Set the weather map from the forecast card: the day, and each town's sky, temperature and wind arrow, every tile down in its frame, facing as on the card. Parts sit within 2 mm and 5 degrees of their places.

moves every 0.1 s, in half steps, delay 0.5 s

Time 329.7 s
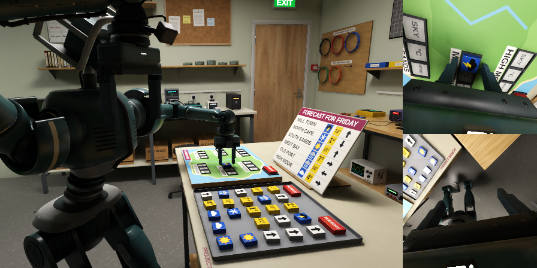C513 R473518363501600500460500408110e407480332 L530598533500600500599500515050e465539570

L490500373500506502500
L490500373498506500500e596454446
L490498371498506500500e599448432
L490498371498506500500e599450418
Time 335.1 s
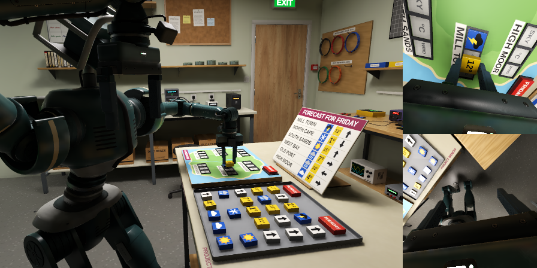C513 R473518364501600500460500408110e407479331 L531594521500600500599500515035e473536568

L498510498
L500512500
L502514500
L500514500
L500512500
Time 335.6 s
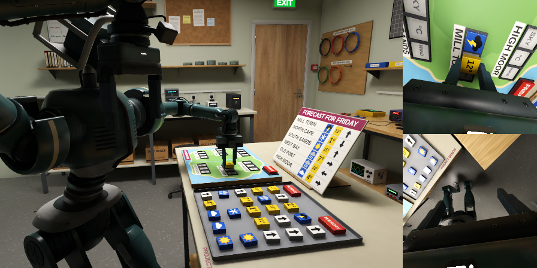C513 R473518363501600500460500408110e407479331 L532596522500600500599500515035e473535568

hold
hold
L498502500500498500500
hold
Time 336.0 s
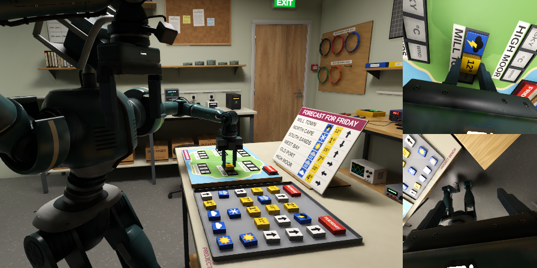C513 R473518363501600500460500408110e407479331 L531598522500600500599500515035e473535568

hold
L500502500500500500510
L500502500500500500508
hold
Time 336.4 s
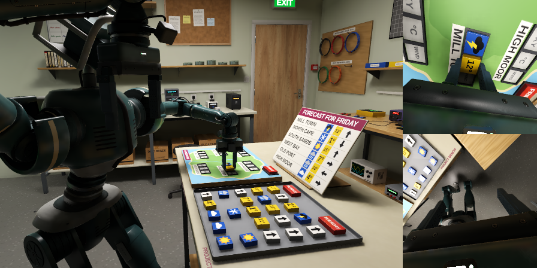C513 R473518363501600500460500408110e407479331 L532600522500600500599500515035e473535568

hold
L500498500500500500507
L500492500
L500486500
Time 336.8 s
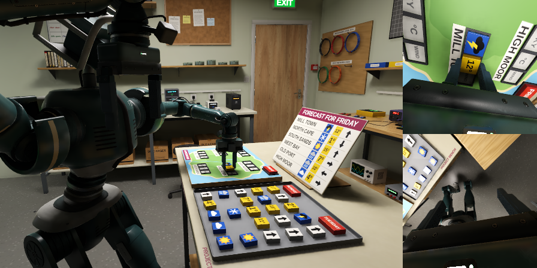C513 R473518363501600500460500408110e407479331 L531600522500600500599500515037e473535568

L501478496
L501470486
L504470464500502500500
L509474441
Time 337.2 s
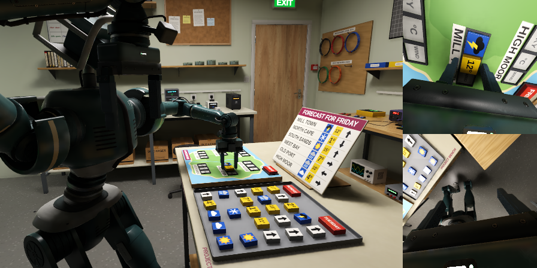C513 R473518363501600500460500408110e407479331 L531600522500600500599500516050e473535568

L514482411500504500500
L515492391500504500500
L515498378500504500500
L516500376500504500500e597454426
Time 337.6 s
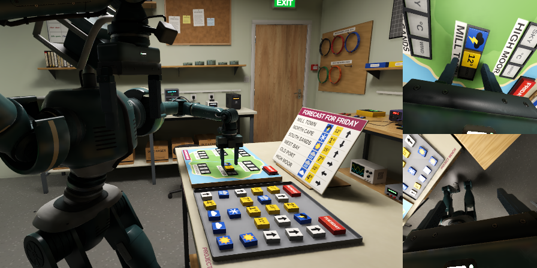C513 R473518363501600500460500408110e407479331 L532595520500600500599500515050e474535568

L516500376498504500500e592454412
L518498377498504500500
L516498376498504500500
L516498374498504500500
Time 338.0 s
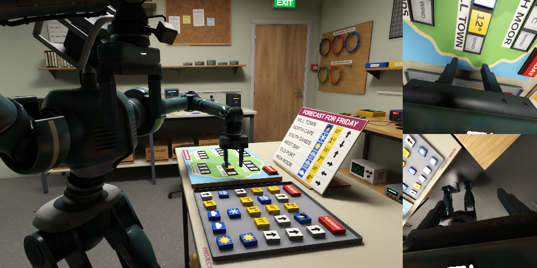C513 R473518363501600500460500408110e407479331 L534592500500600500599500513050e488528561

L516498376500504500500
L516498376500504500500e546488385
L518500377498504498500e536494385
L518500377498504498500e526500385
